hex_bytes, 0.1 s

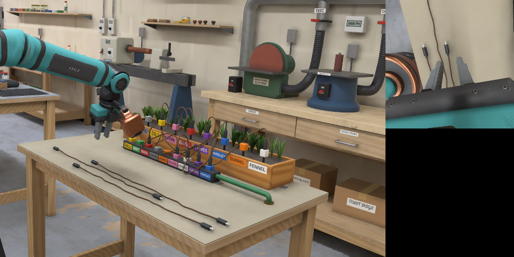R -303 386 1532, -21 94 25, 69 -4 72, 29. Camera 505, 1 22 98, 100 -6 0

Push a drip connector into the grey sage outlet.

7D27FA8A880B80A813BD9
